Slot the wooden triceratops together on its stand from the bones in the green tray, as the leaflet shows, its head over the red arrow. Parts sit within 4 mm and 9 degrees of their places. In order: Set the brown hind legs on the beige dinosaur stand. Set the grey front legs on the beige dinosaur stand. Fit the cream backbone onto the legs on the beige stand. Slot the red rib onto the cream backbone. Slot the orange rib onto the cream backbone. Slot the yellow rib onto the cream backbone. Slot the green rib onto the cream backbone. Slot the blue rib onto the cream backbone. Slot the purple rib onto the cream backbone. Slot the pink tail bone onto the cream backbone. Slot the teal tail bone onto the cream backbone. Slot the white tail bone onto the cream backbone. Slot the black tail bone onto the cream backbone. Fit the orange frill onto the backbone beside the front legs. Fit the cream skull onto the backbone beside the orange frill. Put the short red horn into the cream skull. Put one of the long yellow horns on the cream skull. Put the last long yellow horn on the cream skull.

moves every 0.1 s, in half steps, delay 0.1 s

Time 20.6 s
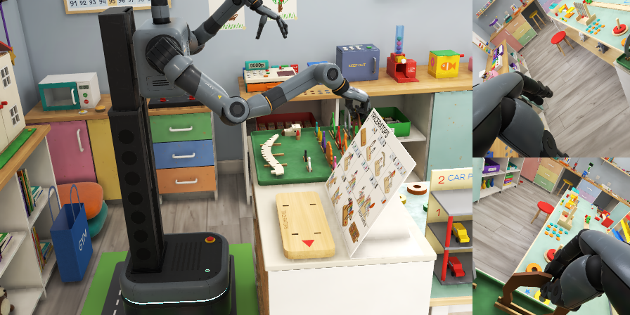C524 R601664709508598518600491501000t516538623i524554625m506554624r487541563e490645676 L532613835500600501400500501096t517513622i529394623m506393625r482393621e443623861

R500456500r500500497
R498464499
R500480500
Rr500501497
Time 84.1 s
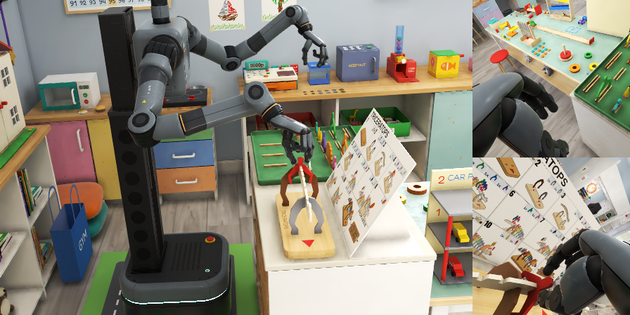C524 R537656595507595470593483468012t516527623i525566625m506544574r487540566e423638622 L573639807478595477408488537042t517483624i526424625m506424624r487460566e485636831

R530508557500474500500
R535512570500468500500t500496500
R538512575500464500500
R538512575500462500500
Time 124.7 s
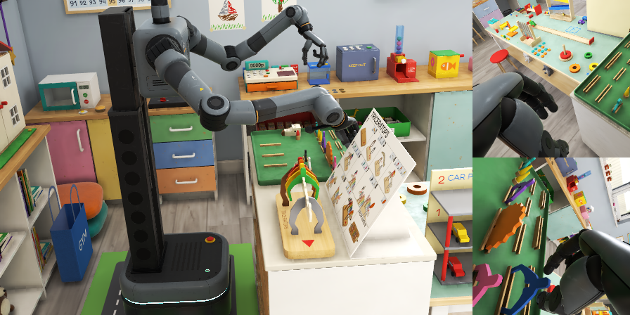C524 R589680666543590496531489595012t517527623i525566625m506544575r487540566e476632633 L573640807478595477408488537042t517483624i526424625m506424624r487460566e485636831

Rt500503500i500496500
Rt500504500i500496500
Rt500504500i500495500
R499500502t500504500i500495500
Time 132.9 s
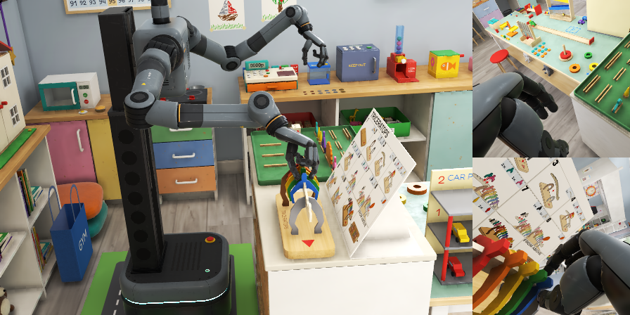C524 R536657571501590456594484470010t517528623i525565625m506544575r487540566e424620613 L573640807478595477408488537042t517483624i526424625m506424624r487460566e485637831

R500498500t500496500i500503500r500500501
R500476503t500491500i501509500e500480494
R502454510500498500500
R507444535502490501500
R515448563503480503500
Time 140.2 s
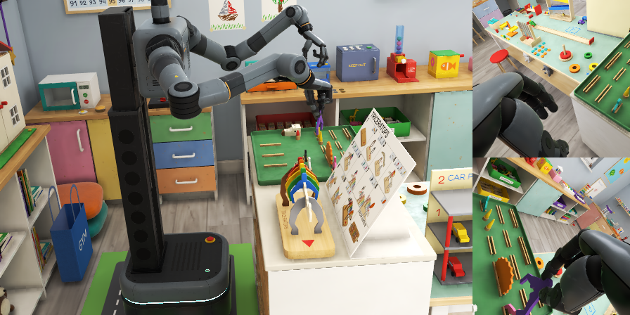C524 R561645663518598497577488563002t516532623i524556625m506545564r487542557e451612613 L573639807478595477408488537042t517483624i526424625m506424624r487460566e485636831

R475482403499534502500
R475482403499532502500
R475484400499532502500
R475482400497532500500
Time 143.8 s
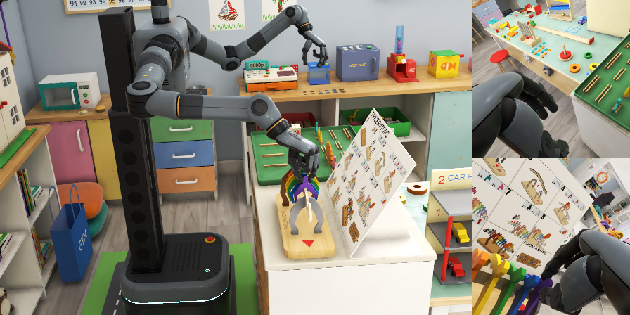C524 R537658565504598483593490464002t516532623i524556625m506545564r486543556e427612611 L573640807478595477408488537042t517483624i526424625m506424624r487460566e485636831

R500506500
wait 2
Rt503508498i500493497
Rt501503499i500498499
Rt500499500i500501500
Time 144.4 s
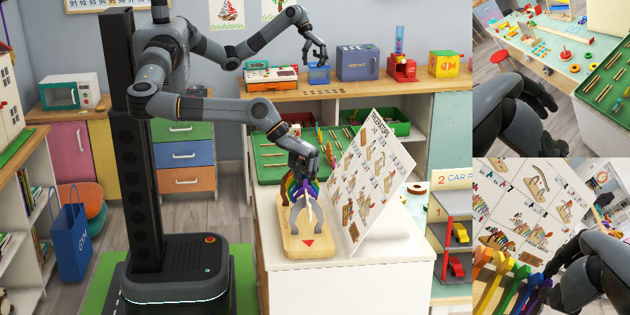C524 R536659565504598483593490464003t516532623i524557625m506545564r486543556e427613611 L573640807478595477408488537042t517483624i526424625m506424624r487460566e485636831

Rt500498500i500501500
Rt500498500i500501500
Rt500498500i500502500
Rt500496500i500506500m500500502r500499502
Ri501506500m500499505r500499505
Rt501499500m500498507r500499506
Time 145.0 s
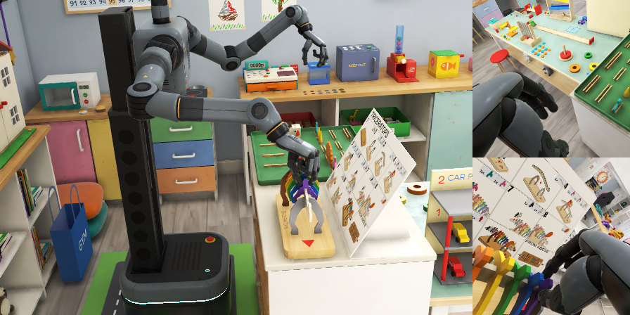C524 R537659565504598483593490464009t516528623i525561625m506545565r486543557e427613611 L573640807478595477408488537042t517483624i526424625m506424624r487460566e485636831

Rm500499507r500499505
Ri500501500m500500506r500499505
Rr500499504
Rr500499504
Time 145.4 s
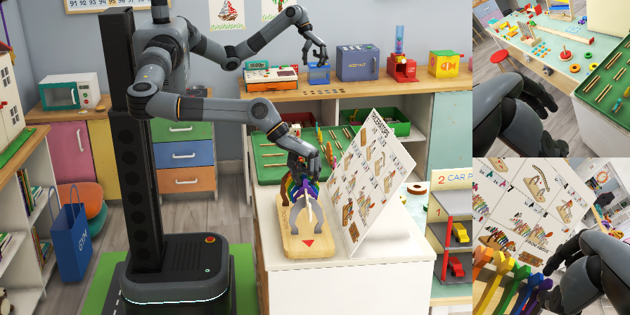C524 R537659565504598483593490464010t517527623i525565625m506543572r487541563e427613611 L573640807478595477408488537042t517483624i526424625m506424624r487460566e485636831

Rm500500501
Rm500500501
R500498500t500497500i500504500
R500476500t500493500i501508500
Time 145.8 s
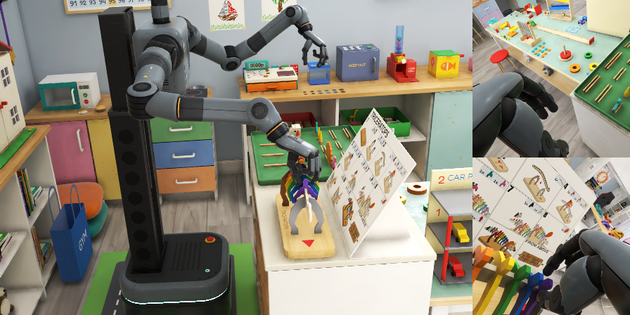C524 R537659565504598483593490464011t517527623i525566625m506544575r487540567e427613611 L573640807478595477408488537042t517483624i526424625m506424624r487460566e485636831

R500450503
R502424510500496500500
R507414522500490500500i500501500
R518434544498478499500
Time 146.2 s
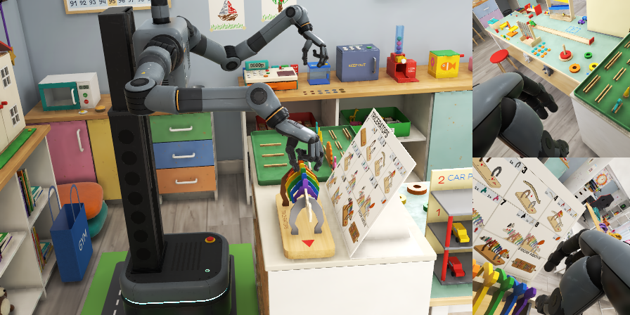C524 R537646566505598483593489466021t517521623i526573625m506544575r487540567e426609611 L573639807478595477408488537042t517483624i526424625m506424624r487460566e485636831

R525468566498468499500e501488498
R527500573498464499500e504494498
R528520574500464497500e503502500
R530532576500464497500
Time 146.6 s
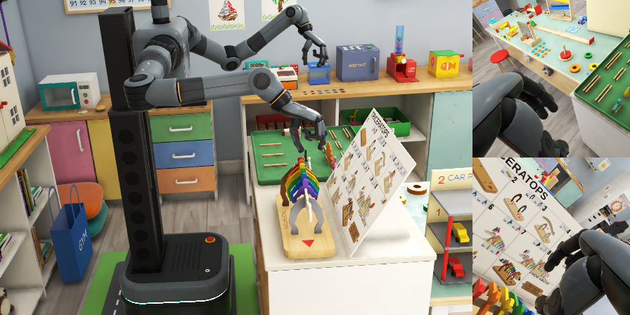C524 R542641580510598483599488489021t517521623i526572625m506544575r487540567e427606610 L573640807478595477408488537042t517483624i526424625m506424624r487460566e485636831

R530536576498462496500
R530536576498462496500
R529536577500462497500
R528536574500464497500
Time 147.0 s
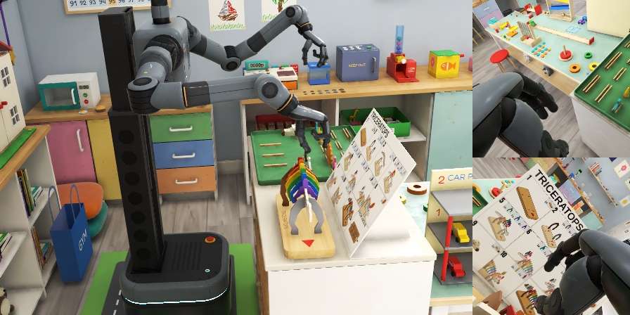C524 R549648597517597485598486516021t517521623i526572625m506544575r487540567e429609610 L573639807478595477408488537042t517483624i526424625m506424624r487460566e485637831

R528536574498464496500
R528534574498464496500
R529534577500462497500
R530536576500462497500
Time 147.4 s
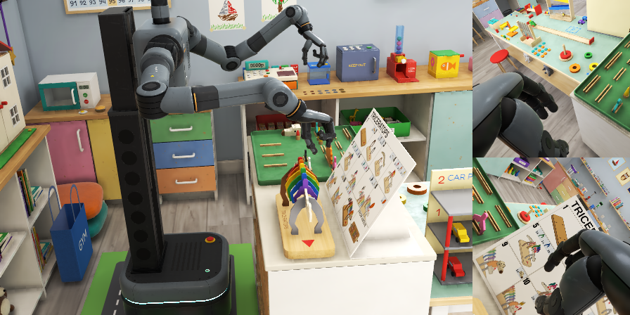C524 R556656615523597490588484546021t517521623i526572625m506544575r487540567e436614611 L573639807478595477408488537042t517483624i526424625m506424624r487460566e485637831

R530536576498462496500
R528536574498464496500
R528536574500464497500
R528534574500464497500
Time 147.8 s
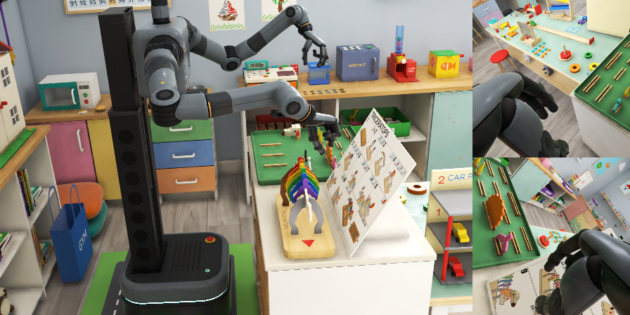C524 R562663632527596496571483568021t517521623i526572625m506544575r487540567e445621614 L573639807478595477408488537042t517483624i526424625m506424624r487460566e485637831

R530534576498462499500
R528536574497462497500
R528534574498464496500
R528534572500466497500
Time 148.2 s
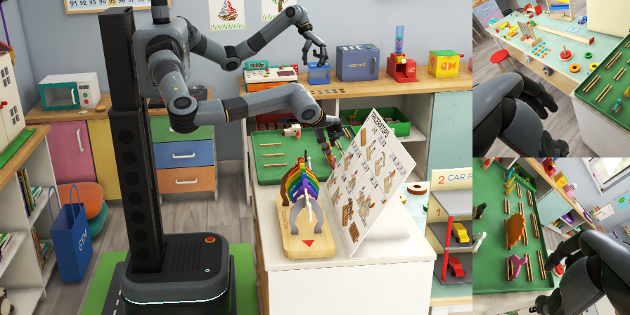C524 R569670648529596502549483585021t517521623i526572625m506544575r487540567e457628620 L573640807478595477408488537042t517483624i526424625m506424624r487460566e485637831

R528532569500466497500
R523526556497472497500
R516520543498480499500
R507512522500490500500
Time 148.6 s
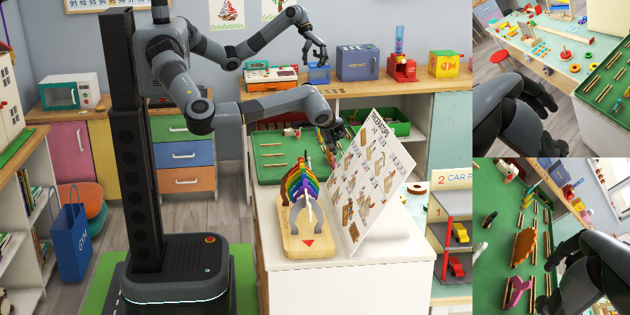C524 R573675660530595507531483594021t517521623i526572625m506544575r487540567e465632626 L573640807478595477408488537042t517483624i526424625m506424624r487460566e485637831

R502504507500496500500
hold
hold
hold
hold
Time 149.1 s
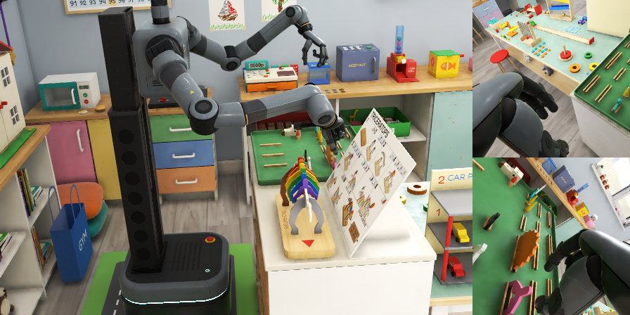C524 R574676662529595508528483595021t517521623i526572625m506544575r487540567e468632628 L573639807478595477408488537042t517483624i526424625m506424624r487460566e485637831

R500520500t500505500i500496500
R500536500
R500542500i500496500
R500538500t500503500i500496500
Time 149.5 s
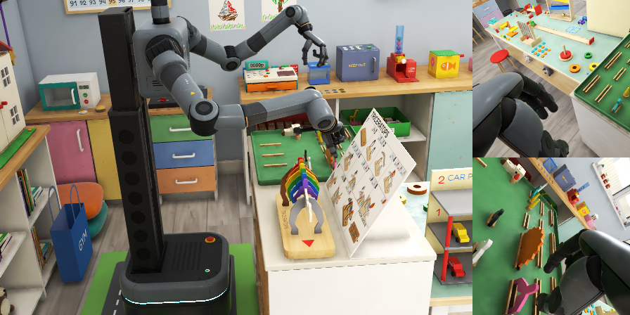C524 R574682662529595508528483594015t517525623i525569625m506544575r487540567e468634629 L573640807478595477408488537042t517483624i526424625m506424624r487460566e485637831

R498530499t500503500i500496500
R498520499i500496500
R500510500t500503500i500496500
Rt500503500i500496500
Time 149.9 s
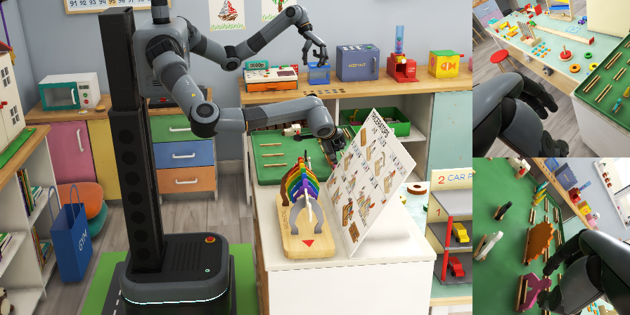C524 R574686662529595508528483594010t517528623i525564625m506544575r487540567e468636630 L573640807478595477408488537042t517483624i526424625m506424624r487460566e485637831

R500502500t500503500i500496500
Rt500503500i500496500
Rt500503500i500495500
R500500500t500503500i500495500
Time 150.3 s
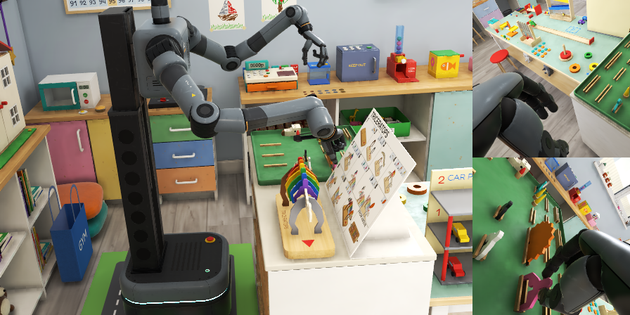C524 R574686662529595508528483594004t517531623i525559625m506544575r487540567e468636630 L573640807478595477408488537042t517483624i526424625m506424624r487460566e485637831

R500488500t500503500i500495500
R500476500t500499500i500498500e498484487
R500464500t500503499i500496498m500500499r500500499
R500458500t501508498i500493497m500500497r500500497
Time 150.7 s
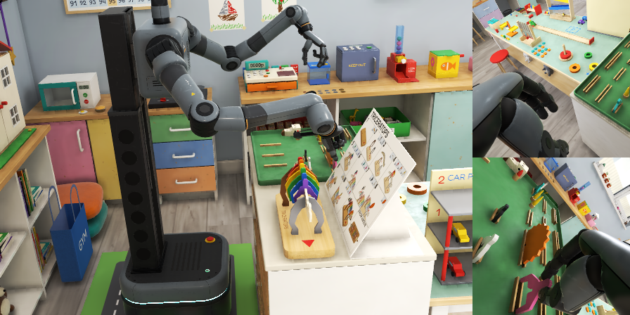C524 R574683662529595508528483594003t517531624i524557625m506544575r487540567e468635629 L573640807478595477408488537042t517483624i526424625m506424624r487460566e485637831

R500458500t501511497i499491496
R500466500m500500497r500500497
R500480500i499491497m500500497r500500497
R500494500m500500497r500500497
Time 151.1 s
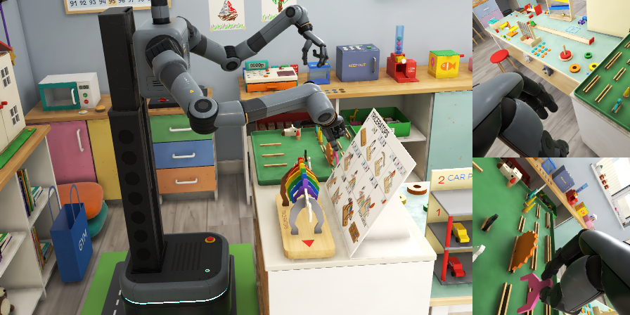C524 R574674662530595508528483594000t516533623i524555624m506544571r487540563e468631627 L573640807478595477408488537042t517483624i526424625m506424624r487460566e485637831

Rm500500497r500500497
R500502500501500498500m500500497r500500497
hold
Rt503509497m500500497r500501497
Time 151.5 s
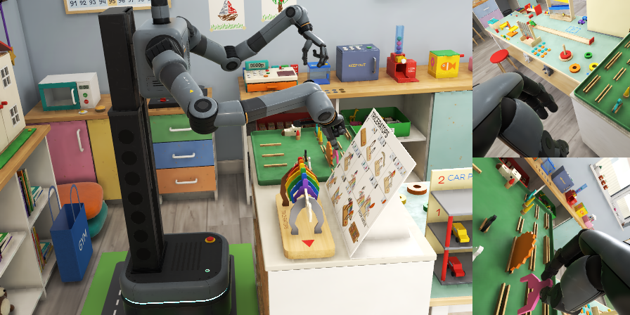C524 R574674662530595508528483594000t516533623i524555625m506544567r487540559e468631627 L573640807478595477408488537042t517483624i526424625m506424624r487460566e485637831

R500498500
R497476495500504500500
R492454488500512500500m500501498r500501499
R481454473500524500500
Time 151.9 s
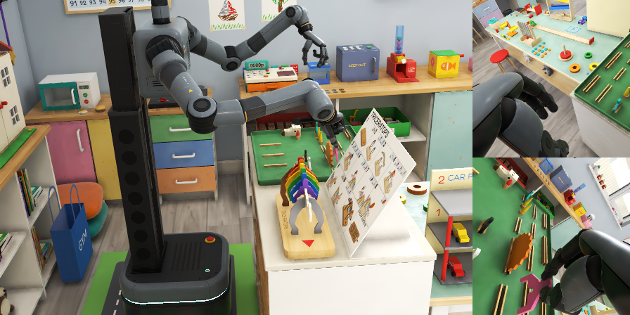C524 R573668661530595507532483593000t516533623i524556625m506544565r487542557e466630625 L573640807478595477408488537042t517483624i526424625m506424624r487460566e485637831

R472466462500532500500
R468474457500538500500
R470482458502538501500
R470486458502538501500
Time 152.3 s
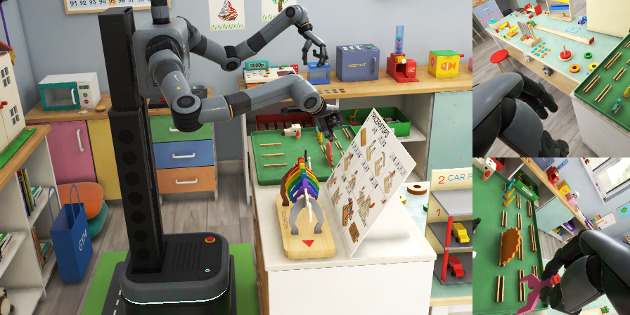C524 R567662651531595499556483581000t516533623i524556625m506545564r487542557e453625618 L573639807478595477408488537042t517483624i526424625m506424624r487460566e485637831

R470484458500538500500
R468484457500538500500
R470484458501538498500
R470484458501538498500
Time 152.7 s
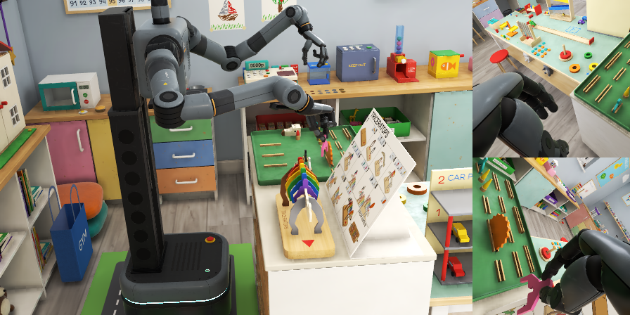C524 R561658642530595491576482562000t516533623i524556625m506545564r487542557e442620613 L573639807478595477408488537042t517483624i526424625m506424624r487460566e485637831

R470484458500538500500
R470484458500538500500
R471484457500540500500
R471486457500540500500
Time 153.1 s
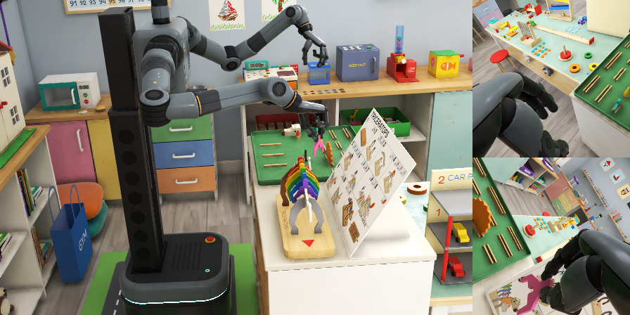C524 R554654632526595483591482538000t516533623i524556625m506545564r487542557e432619613 L573640807478595477408488537042t517483624i526424625m506424624r487460566e485637831

R471486457500538500500
R471486457502538501500
R471484457502540501500
R471484457499540502500
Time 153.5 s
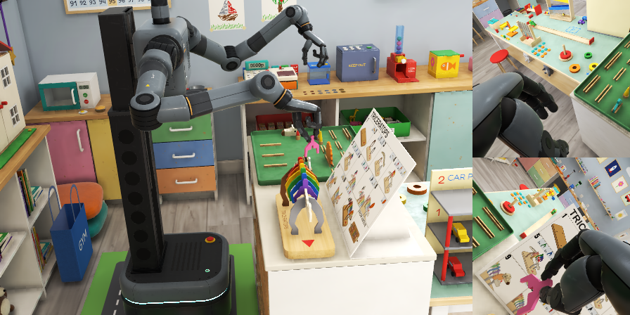C524 R548650622520595477598481510000t516533623i524556625m506545564r487542557e427622614 L573640807478595477408488537042t517483624i526424625m506424624r487460566e485637831

R471484457499538502500
R471486457500538500500
R471486457500538500500
R471492457499538502500e496494499
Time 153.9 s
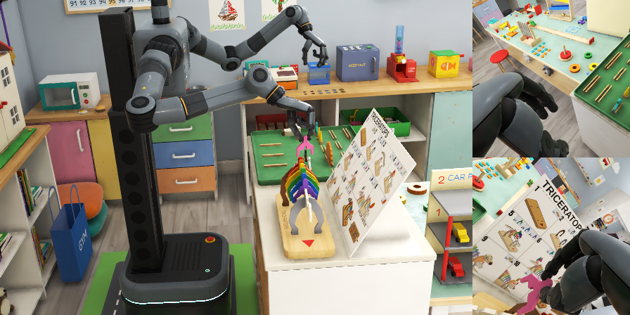C524 R541646613513595473596481482000t516533623i524556625m506545564r487542557e424624615 L573640807478595477408488537042t517483624i526424625m506424624r487460566e485637831

R473502461500536503500
R481522470500526500500
R489538482500516500500
R495530493t503509498i499490496r500501500
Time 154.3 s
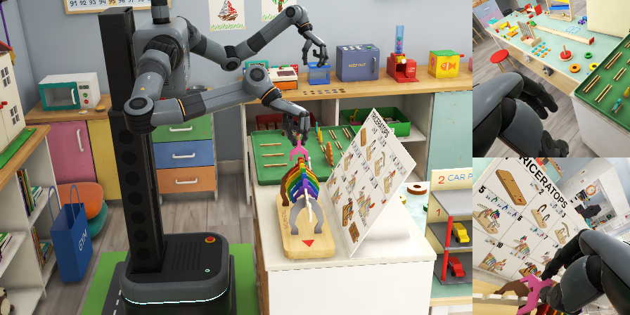C524 R536650606507595471591482463000t516533623i524556625m506545564r487542557e422626615 L573640807478595477408488537042t517483624i526424625m506424624r487460566e485637831

R498512499
hold
hold
R500506500500496500500
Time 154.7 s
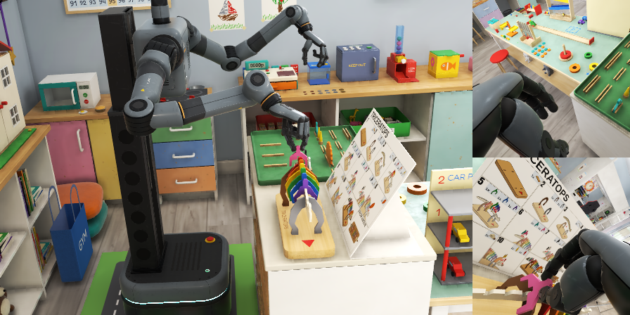C524 R536651606507595471591482462001t517533623i524555625m506545564r486543557e422626616 L573640807478595477408488537042t517483624i526424625m506424624r487460566e485637831

R500512500500492500500
R500516500
R500516500
R500520500500498500500
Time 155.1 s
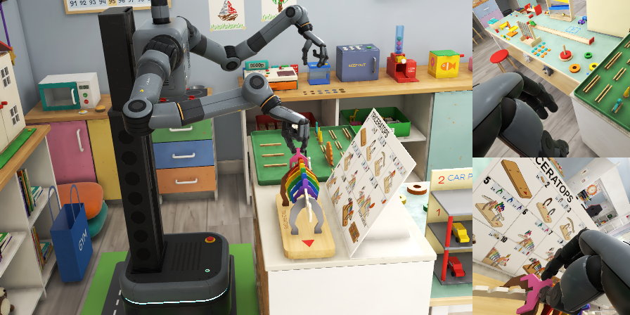C524 R536654606508595471592482465001t517533623i524555625m506545564r486543557e421627616 L573639807478595477408488537042t517483624i526424625m506424624r487460566e485637831

R500522500
R500524500
R500524500
R500516500
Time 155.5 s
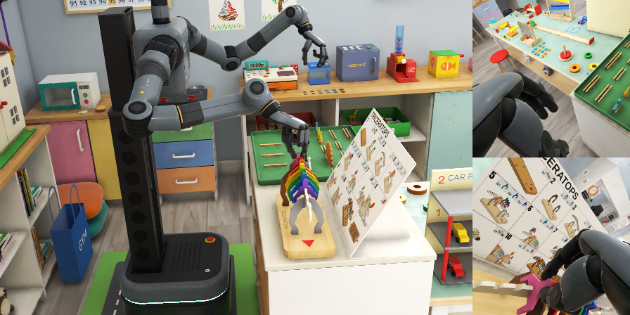C524 R536658606508595471592482466001t517533623i524555625m506545564r486543557e421628617 L573640807478595477408488537042t517483624i526424625m506424624r487460566e485637831

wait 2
Rt502507498i499493497
Rt501502499i500498499
Rt500499500i500501500
Rt500499500i500501500
Rt500498500i500502500
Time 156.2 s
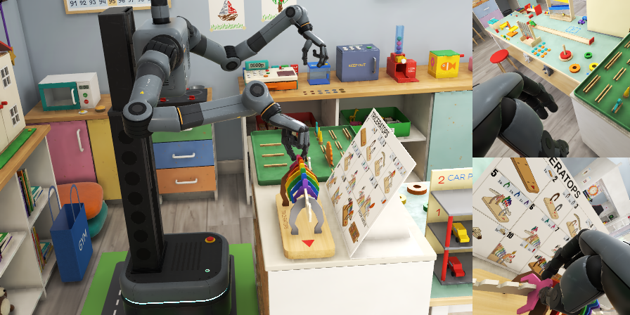C524 R536659606508595471592482466004t516531623i524557625m506545564r486543557e420628617 L573640807478595477408488537042t517483624i526424625m506424624r487460566e485637831

Rt500497500i500502500
Rt500496500i500504500
Ri500505500m500500502r500499501
Rt500499500i500505500m500499505r500499505
Rt500501500m500498507r500497507
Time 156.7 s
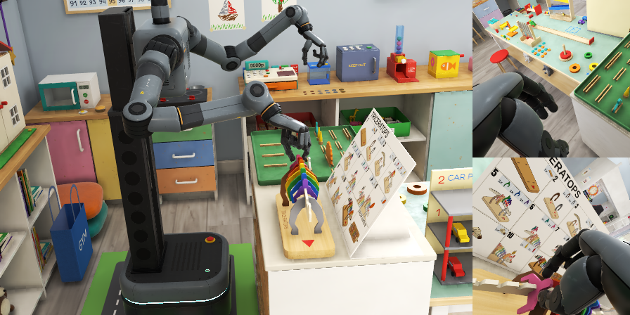C524 R536659606508595471592482466009t516528623i525562625m506545566r487542558e420628617 L573640807478595477408488537042t517483624i526424625m506424624r487460566e485637831

Rm500499507r500498507
Rm500500506r500499505
Rr500500503
hold
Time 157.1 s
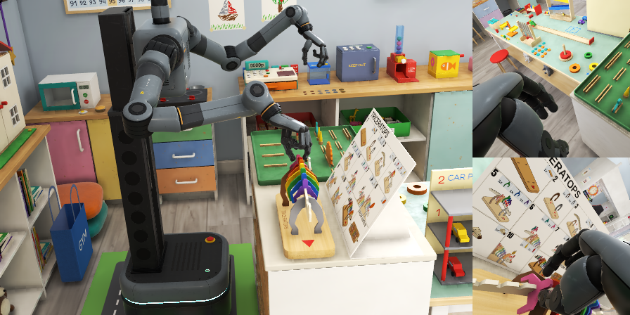C524 R536659606508595471592482466009t516529623i525564625m506544574r487540566e420628617 L573640807478595477408488537042t517483624i526424625m506424624r487460566e485637831

Rm500500501r500500501
R500502506t500496500i500504500
R505506525500492500500t500491500i501509500
R512510550500484500500
R519512577502476501500e514494496
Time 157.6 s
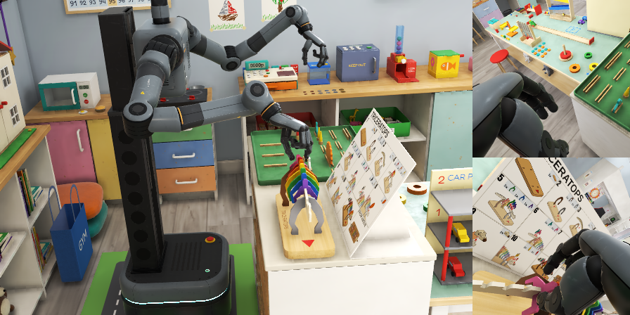C524 R538660611510595472594482471019t516522623i526571625m506544574r487540566e421629617 L573639807478595477408488537042t517483624i526424625m506424624r487460566e485637831

R521514595502470501500e521492494
R525516603502468501500
R525516606502466504500
R525514603503466503500
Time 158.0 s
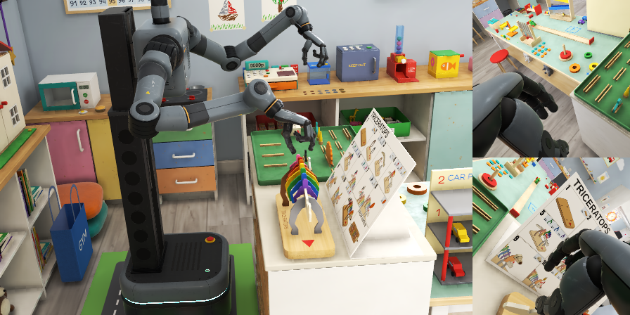C524 R543662633514596475599484494022t516520623i526573625m506544574r487540566e427629616 L573640807478595477408488537042t517483624i526424625m506424624r487460566e485637831

R525516603503466503500
R525516606503466503500
R525516606503466503500
R525516606504466501500
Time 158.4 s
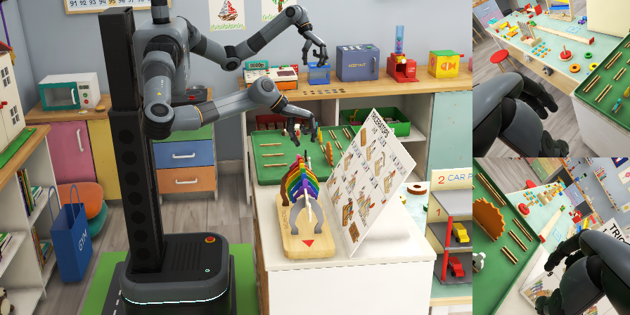C524 R548665656518596480597486518022t516520623i526573625m506544574r487540566e437631617 L573639807478595477408488537042t517483624i526424625m506424624r487460566e485637831

R525516603504466501500
R525516603503466503500
R526516602503468503500
R526516604503466503500
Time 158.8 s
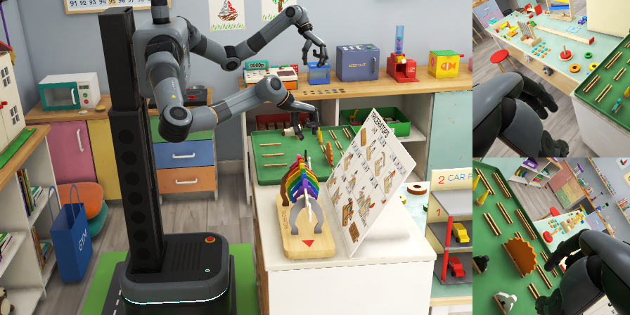C524 R554668678520597486590487542022t516520623i526573625m506544574r487540566e450635622 L573639807478595477408488537042t517483624i526424625m506424624r487460566e485637831

R526516604503466503500
R525514603504466501500
R525516603504468501500
R526516604502468501500
